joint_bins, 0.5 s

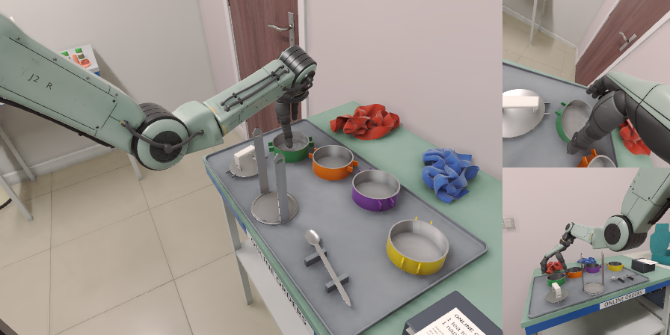R joints 5 30 69 31 -78 -57, 719 52 90, 0 0 -100, 64 77 0, 115, tips 19 -12 148, 27 124 149, 5 125 150, -16 125 145. Torso joints 772. Base. Camera 129 -539 604, 48 63 -61, 73 -67 -12

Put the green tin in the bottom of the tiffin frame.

128 128 107 131 146 117 255 128 128 128 128 128 128 128 128 128 128 128 128 128 128 128 128
